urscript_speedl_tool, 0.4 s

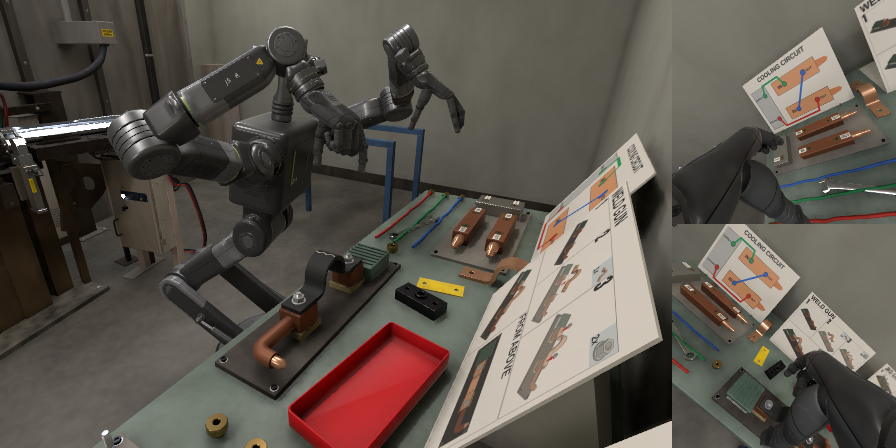R 9 194 738, 0 100 1, 90 0 -43, 55, tips 15 -2 125, 15 93 126, 6 44 74, -10 40 66, -21 39 59. L 258 170 1019, 0 100 0, -96 0 28, 96, tips 15 12 123, 21 -106 124, 4 -106 125, -13 -107 122, -28 -104 102. Base. Camera 437, 0 40 92, 100 -1 0

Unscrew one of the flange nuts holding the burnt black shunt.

speedl(in_tool([-0.036, 0.041, 0.096, -0.02, 0.00, 1.26]), a=5) # right
rq_move(173) # right
set_thumb([0.000, 0.038, 0.001]) # right
set_index([0.000, -0.031, 0.000]) # right
set_middle([0.000, 0.000, 0.000]) # right
set_ring([0.000, 0.000, 0.000]) # right
set_little([0.000, 0.000, 0.000]) # right
speedl(in_tool([0.000, 0.000, 0.000, 0.00, 0.00, 0.00]), a=5) # left
rq_move(0) # left
set_thumb([0.000, 0.000, 0.000]) # left
set_index([0.000, 0.000, 0.000]) # left
set_middle([0.000, 0.000, 0.000]) # left
set_ring([0.000, 0.000, 0.000]) # left
set_little([0.000, 0.000, 0.000]) # left
set_base([0.000, 0.000, 0.000])
